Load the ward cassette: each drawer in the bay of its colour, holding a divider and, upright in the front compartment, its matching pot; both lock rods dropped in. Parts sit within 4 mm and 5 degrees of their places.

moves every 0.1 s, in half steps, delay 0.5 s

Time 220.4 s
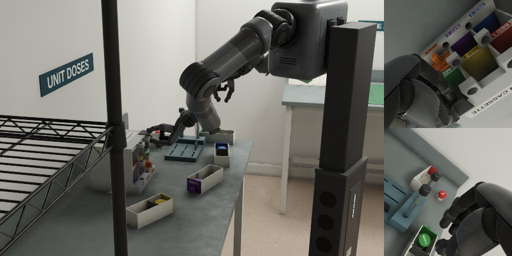C518 R531637778492600500402492519016t517530623i525563624m506563624r487541566e629547809 L460646690402499521501400500010t517464624i525439625m506436624r487460567e505579609

L500494500r500500497
L500482500i499508497r500500497
L499472501499500499500t501494498r500500497
L497470500498500491500r500500497
L497472500496500484500t500497499r500500497
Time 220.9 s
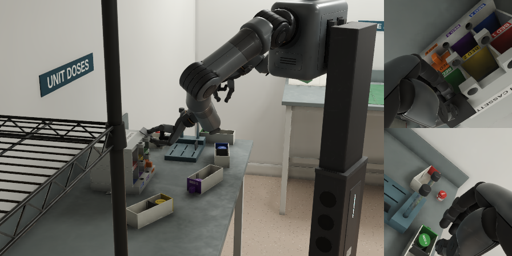C518 R531637778492600500402492519016t517530623i525563624m506563624r487541566e629547809 L460646690402499521501400500004t517459623i525440625m506437624r487460565e505579609

L497472500495500477500
L499468499493500471500r500499498
L501464499492500467500r500499498
L504464499492500467500m500502499
L504476499492500464500t501495498i500502499m500504498r500499499
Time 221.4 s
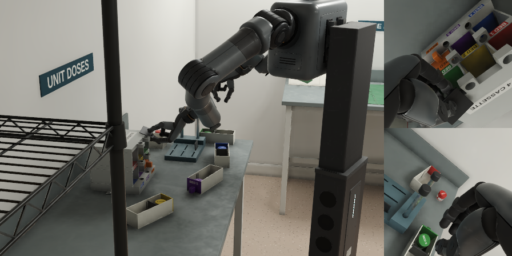C518 R531637778492600500402492519016t517530623i525563624m506563624r487541566e629547809 L460643690402503521497400501003t518454621i526430627m506438624r487460561e504576607

L499478501492498464500m500505498
L496478501490498463500i500501500r500499499
L497478500490500463500m500503499
L500476500493500463500
L500474500493500463500
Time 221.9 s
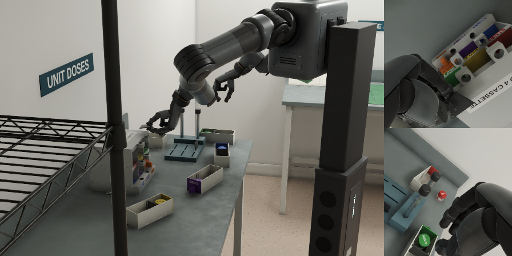C518 R532637778492600500402492519016t517530623i525563624m506563624r487541566e629547809 L460637690407531520470405506000t517455621i525441625m506438624r487459557e501564606

L500476500493498463500
L500478500492498464500
L499478501490500463500e485486522
L499478501493500463500e485490525
L500478500493500463500e485496528
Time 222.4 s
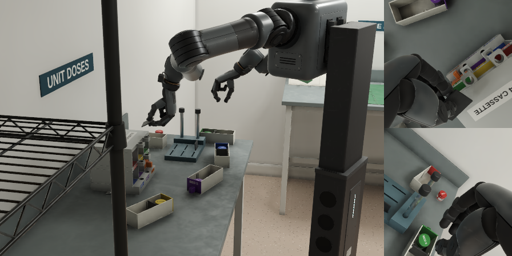C518 R531637778492600500402492519016t517530623i525563624m506563624r487541566e629547809 L460631690422561517440421512000t518455621i525438626m506440623r486457556e497554607

L501478499492500464500
L503478500492500464500
L504482499492498464500
L507486499492498464500
L508490500493500466500
